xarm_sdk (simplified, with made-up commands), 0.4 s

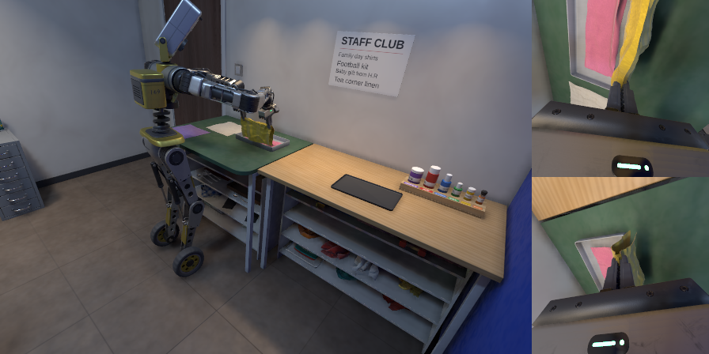R 497 -308 976, 29 5 -96, -95 -14 -29, 2. L 468 -102 975, 29 4 -96, -94 -14 -30, 2. Base. Camera -572 -1420 1451, 61 64 -47, 74 -67 6
right.set_servo_cartesian([497.2, -307.7, 976.1, -162.8, 0.5, -81.5])
right.set_gripper_position(19)
left.set_servo_cartesian([467.7, -101.9, 975.5, -162.8, -0.2, -81.4])
left.set_gripper_position(19)
base.move(0.0, 0.0, 0.0)

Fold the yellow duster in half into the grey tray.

right.set_servo_cartesian([566.2, -278.1, 979.9, -153.8, 0.5, -81.7])
right.set_gripper_position(0)
left.set_servo_cartesian([537.7, -72.4, 978.4, -154.1, 0.2, -81.9])
left.set_gripper_position(0)
base.move(0.1, 0.0, 0.0)
